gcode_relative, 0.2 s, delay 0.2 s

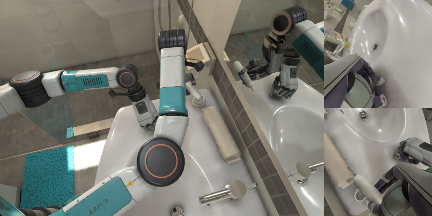R 667 -279 1027, 58 -36 -73, -72 21 -67, 24, tips 15 27 122, 21 66 123, 4 66 123, -12 63 120, -28 63 108. L 519 -193 902, 19 -18 -96, 69 72 0, 0, tips 17 -37 104, 19 -57 103, 6 -36 86, -9 -31 78, -18 -32 70. Camera 262 -409 1633, 41 25 -88, 51 -86 -1

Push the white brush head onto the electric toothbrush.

T1 G91 G1 X0.6 Y0.6 Z-0.4 A0.0 B0.0 C0.0 S9.1
T2 G91 G1 X-0.2 Y1.0 Z0.0
T2 M100 (thumb) 0.9 -4.0 -2.2
T2 M100 (index) 1.0 3.8 -2.0
T2 M100 (middle) 0.0 2.0 -3.1
T2 M100 (ring) 0.1 1.3 -3.0
T2 M100 (little) 1.5 1.2 -4.6
